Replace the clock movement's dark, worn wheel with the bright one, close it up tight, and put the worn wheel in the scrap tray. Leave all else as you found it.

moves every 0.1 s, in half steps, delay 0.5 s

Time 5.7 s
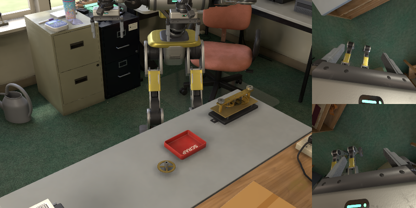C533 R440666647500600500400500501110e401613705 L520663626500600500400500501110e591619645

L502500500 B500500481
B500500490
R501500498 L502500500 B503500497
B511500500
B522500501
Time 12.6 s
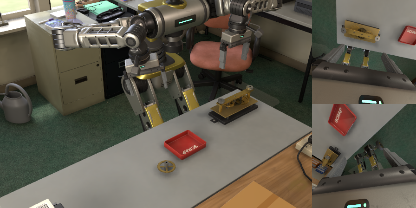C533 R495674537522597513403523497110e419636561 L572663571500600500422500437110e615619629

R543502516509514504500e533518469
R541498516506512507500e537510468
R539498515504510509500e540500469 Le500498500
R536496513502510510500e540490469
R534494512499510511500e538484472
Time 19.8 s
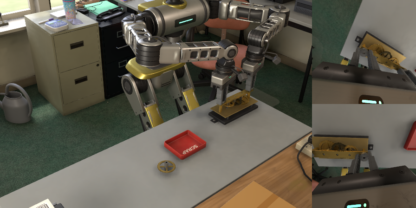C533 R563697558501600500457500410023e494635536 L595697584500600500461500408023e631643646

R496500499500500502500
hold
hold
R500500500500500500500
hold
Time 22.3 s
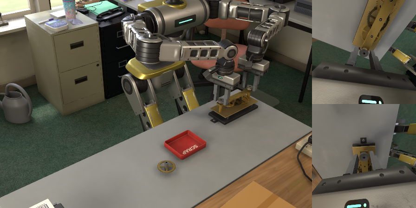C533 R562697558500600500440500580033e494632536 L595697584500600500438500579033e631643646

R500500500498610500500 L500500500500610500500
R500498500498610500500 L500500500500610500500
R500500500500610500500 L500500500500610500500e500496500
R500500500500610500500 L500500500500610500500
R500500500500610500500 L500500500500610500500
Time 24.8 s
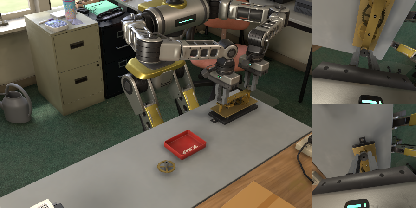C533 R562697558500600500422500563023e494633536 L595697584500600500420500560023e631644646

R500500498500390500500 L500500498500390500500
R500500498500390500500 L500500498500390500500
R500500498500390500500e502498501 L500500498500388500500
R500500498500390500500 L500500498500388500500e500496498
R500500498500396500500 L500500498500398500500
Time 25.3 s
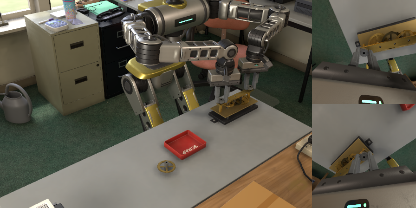C533 R562697558500600500407500464023e494635536 L595697584500600500408500461023e631643646

R500500500500434500500 L500500500500436500500
hold
L500500500500496500500
hold
hold
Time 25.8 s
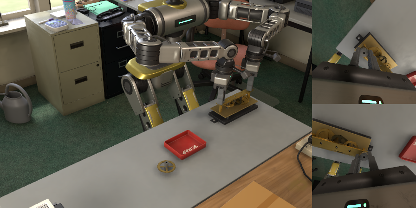C533 R562697558500600500483500401023e494635536 L595697584500600500487500401023e631643646

R500500500500546500510 L500500500500546500510
R500500500500592500500 L500500500500594500500
R500500500500608500500 L500500500500610500500e500496498
R500500500500610500500 L500500500500610500500
R500500500500612500500 L500500500500610500500
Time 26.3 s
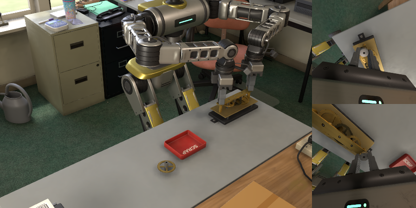C533 R562697558500600500502500400023e494636536 L595697584500600500506500400023e631643646

R500500500500610500500e498490500 L500500500500610500500
R500500500500610500500 L502500500500610500500
R500500500500610500500 L502500500500610500500e500494498
R500500500500610500500 L500500500500610500500
R500500500500610500500 L500500500500610500500
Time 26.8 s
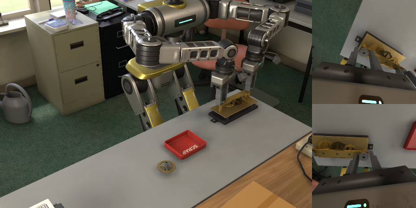C533 R562697558500600500426500433033e494635536 L595697584500600500428500431033e631643646

R500500500500610500500 L500500500500610500500
R500500500500610500500e500488502 L500500500500610498500
R500500500500610500500 L500500500500610498500
R500500502500610500500 L500500500500610500500e500494498
R500500500500610500500 L500500500500610500500
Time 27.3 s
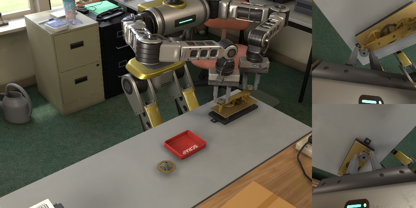C533 R562697558500600500408500540033e494633536 L595697584500600500407500537033e631643646

R500500500500610500500 L500500500500610500500
R500500500500610500500 L500500500500610500500
R500500500500610500500e503486503 L500500500500610500500e500496500
R500500500500610500500 L500500500500612500500
R500498500500610500500 L500500500500612500500
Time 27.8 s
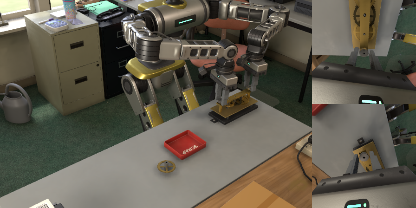C533 R562697558500600500478500598033e494631536 L595697584500600500475500597033e631643646

R500500500500612500500 L500500500500610500500
R500500500500612500500 L500500500500610500500e500496500
R500500500500610500500 L500500500500610500500
R500500500500594500467 L500500500500594500467
R500500500500518502500 L500500500500518500500
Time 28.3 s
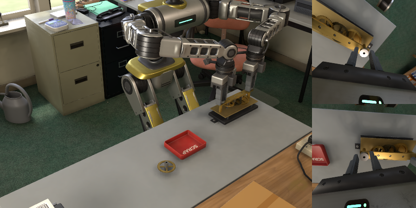C533 R562697558500600500573500568033e494629537 L595697584500600500571500570033e631643647

R500500500500434502500 L500500500500436500500
R500500500500396500500e498504499 L500500500500396500500e502496500
R500500500500390500500 L500500500500390500500
R498500500500390500500 L500500500500390500500
R498500500500390500500 L500500500500388500500
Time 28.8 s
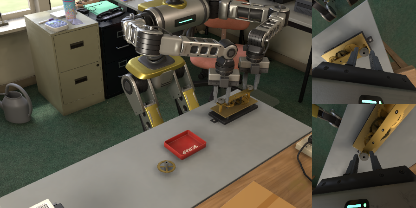C533 R562697558500600500599500484024e495627537 L595697584500600500599500487024e631643646

R498500500500390500500 L500500500500390500500e500496498
R498500500500390500500 L500500500500390500500
R498500500500390500500 L500500500500390500500
R498500500500390500500 L500500500500390500500
R498500500500388500500e500502500 L500500500500390500500e501496498
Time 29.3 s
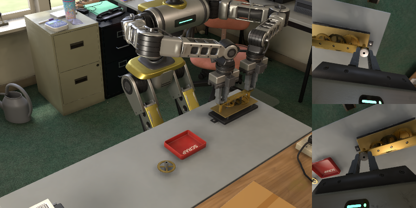C533 R562697558500600500570500572023e494630537 L595697584500600500567500574023e631644647

R498500500500388500500 L500500498500388500500
R498500499500390500500 L500500498500388500500
R498500499500390500500 L500500498500390500500
R498500499500390500500 L500500498500390500500e500498498
R500500500500390500500 L500500500500390500500
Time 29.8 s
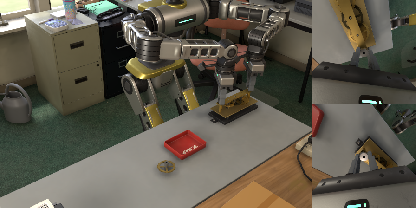C533 R562697558500600500474500596023e494632536 L595697584500600500470500596023e631643647

R500500498500390500500 L500500498500390500500
R500500498500390500500e500502500 L500500498500390500500e500498500
R500500498500390500500 L500500498500390500500
R500500498500390500500 L500500498500390500500
R500500498500390500500 L500500498498390500500
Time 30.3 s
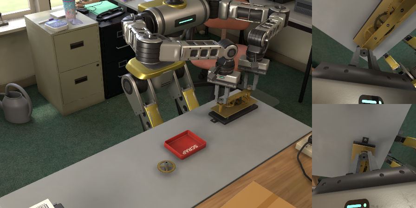C533 R562697558500600500403500526023e494634536 L595697584500600500402500522023e631643646

R500500498500390500500 L500500498498388500500e502494500
R500500500500390500500 L500500500500388500500
R500500500500396500500 L500500500500398500500
R500500500500434500500 L500500500500436500500
hold
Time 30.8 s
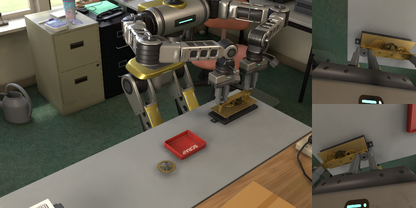C533 R562697558500600500429500430023e494635536 L595697584500600501431500427023e631644646

hold
R500500500500500500500 L500500500500500500500
R500500500500508500510e502492501 L500500500500508500510
R500500500500546500500e502492501 L500500500500546500500
R500500500500588500500 L500500500500588500500
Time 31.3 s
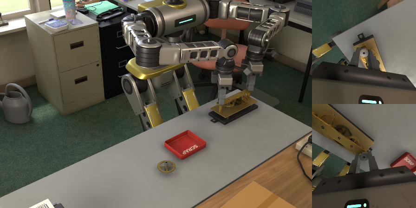C533 R562697558500600500502500400023e494637536 L595697584500600500505500400023e631643646

R500500500500606500500 L500500500500606500500
R500500500500610500500 L500500500500610500500e502496500
R500500500500610500500e498490500 L500500500500610500500
R500500500500610500500 L500500500500610500500
R500500500500610500500 L500500500500610500500
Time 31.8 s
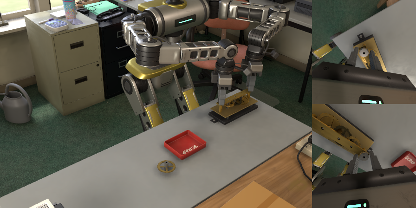C533 R562697558500600500478500402033e494636536 L595697584500600500482500402033e631643646

R500500500500610500500 L500500500500610500500
R500500500500610500500 L500500500500610500500
R500500500500610500500e500488502 L500500500500610498500e500494500
R500500500500610500500 L500500500500610498500
R500498500500610500500 L500498500500610500500
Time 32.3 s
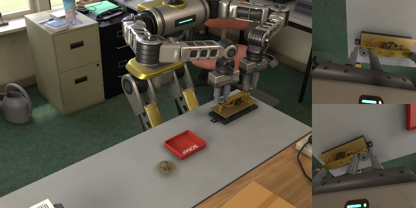C533 R562697558500600500405500469033e494634536 L595697584500600500406500466033e631643646

R500500500500610500500 L500500500500610500500
R500500500500610500500 L500500500500610500500e500496500
R500500500500610500500 L500500500500610500500
R500500500500610500500 L502500500500610500500
R500500500500610500500e500490502 L500502500500610500500
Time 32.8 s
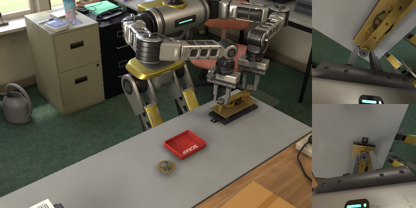C533 R562697558500600500425500566033e494632536 L595697584500600500423500564033e631643646

R500500500500610500500 L500500500500610498500
R500500500498610500500 L500500500500612498500
R500500500498610500500 L500500500500612500500e500494498
R500500500500610500500 L500500500500610500500
R498500500500612500500e501484504 L500500500500610500500
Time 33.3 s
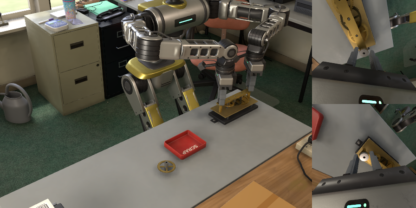C533 R562697558500600500520500598033e494630536 L595697584500600500516500599033e631643647

R500500500500612500500 L500500500500610500500
R502500500500594500467 L500500500500594500467
R500500500500518500500 L500500500500518500500
R498500500500436500500 L500500500500436500500e500496498
R498500500500396500500 L500500500500396500500
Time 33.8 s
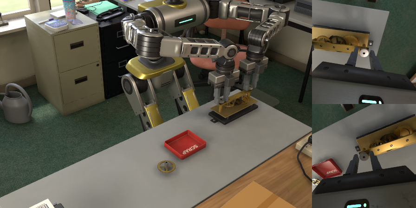C533 R562697558500600500598500522033e495628537 L595697584500600500597500525033e631643647

R498500500500388500500 L500500500500390500500
R498500500500388500500 L500500500500390500500e500498498
R498500500500390500500 L500500500500390500500
R498500500500390500500 L500500500500390500500
R498500500500388500500e500504500 L500500500500388500500e500498500
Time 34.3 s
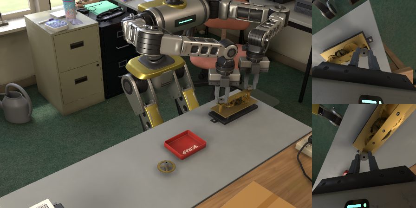C533 R562697558500600500599500517023e494628537 L595697584500600500598500520024e631643647

R498500500500388500500 L500500500500388500500
R498500500500390500500 L500500500500390500500
R498500499500390500500 L500500500500390500500
R498500499500388500500 L500500498500390500500e500498498
R498500499500390500500 L500500498500390500500
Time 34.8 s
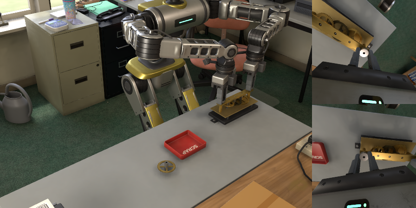C533 R562697558500600500535500594023e494630537 L595697584500600500532500595024e631643646

R498500499500390500500 L500500498498390500500
R498500499500390500500 L500500498498390500500e502496500
R498500499500390500500 L500500498500390500500
R500500498500390500500e500500500 L500500498500388500500
R500500498500390500500 L500500498498388500500
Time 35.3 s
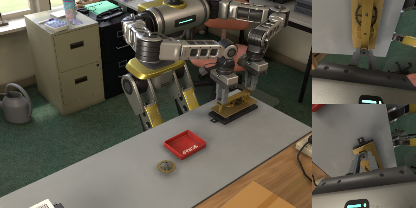C533 R562697558500600500436500577023e494633536 L595697584500600500434500575023e631643646

R500500498500390500500 L500500498498390500500
R500500498500390500500 L500500498500390500500e502498501
R500500498500390500500 L500500498500390500500
R500500498500388500500 L500500498500390500500
R500500498500388500500e500500500 L500500500500390500500
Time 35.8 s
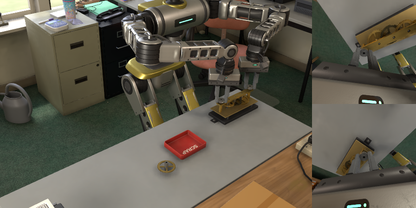C533 R562697558500600500401500484023e494634536 L595697584500600501402500480023e631643646

R500500498500398500500 L500500500500398500500
R500500500500436500500 L500500500500436500500
L500500500500476500500
R500500500500496500500
hold
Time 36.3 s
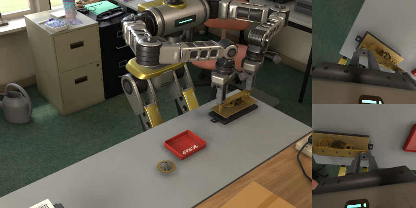C533 R562697558500600500464500407023e494636536 L595697584500600501467500406023e631643646

R500500500500508500510 L500500500500508500510
R500500500500546500500 L500500500500546500500e500494498
R500500500500588500500 L500500500500588500500
R500500500500606500500 L500500500500608500500
R500500500500610500500 L500500500500610500500
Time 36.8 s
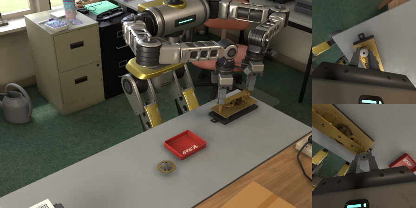C533 R562697558500600500502500400023e494636536 L595697584499600500506500400023e631644646

R500500500500610500500e500486502 L500500500500610500500e502494500
R500500500500610500500 L500500500500610500500
R500498500500610500500 L500498500500610500500
R500500500500610500500 L500500500500610500500
R500500500500610500500 L500500500500610500500e500498500
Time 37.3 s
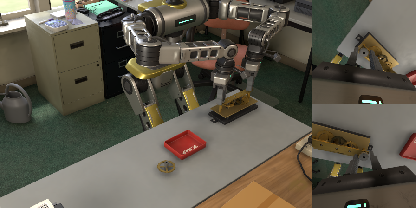C533 R562697558500600500441500419033e494636536 L595697584500600500444500417033e631644646

R500500500500610500500 L500500500500610500500
R500500500500610500500 L500500500500610498500
R500500500500610500500 L500500500500610498500
R500500500500610500500 L500500500500610500500e502496500
R500500500500612500500e500488502 L500500500500610500500
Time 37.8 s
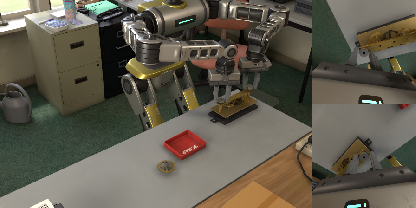C533 R562697558500600500400500510033e494633536 L595697584500600500400500507033e631643646

R500500500500612500500 L502500500500610500500
R500500502500610500500 L500500500500612500500
R500500500500610500500 L500500500500610500500
R500500500500610500500 L500500500500610500500e502496500
R500500500500610500500 L500500500500610500500
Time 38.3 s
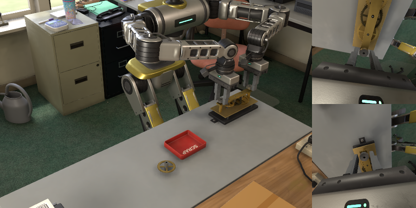C533 R562697558500600500459500591033e494632536 L595697584500600500455500589033e631643646

R500500500500610500500e505484505 L500500500500610498500
R500500500500610500500 L500500500500610500500
R500500500500594500467 L500500500500596500467
R500500500500518500500 L500500498500518500500
R500500500500436500500 L500500500500436500500e500496498
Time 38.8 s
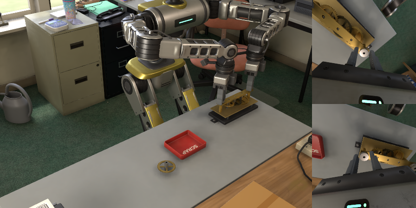C533 R562697558500600500558500581033e494630537 L595697584500600500555500584033e631643647

R500500500500396500500 L500500500500396500500
R500500498500390500500 L500500500500390500500
R500500498500390500500 L500500500500390500500e500498498
R500500498500390500500 L500500500500390500500
R500500500500390500500 L500500500500390500500
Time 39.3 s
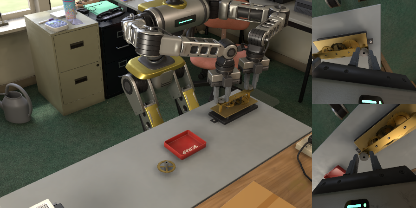C533 R562697558500600500593500538033e494628537 L595697584500600500591500541025e631643647

R500500500500390500500 L500500500500390500500e500498498
R500500500500390500500 L500500500500388500500
R500500500500390500500e500502500 L500500498500388500500
R500500500500390500500 L500500498500390500500
R500500500500388500500 L500500498498390500500e502496500
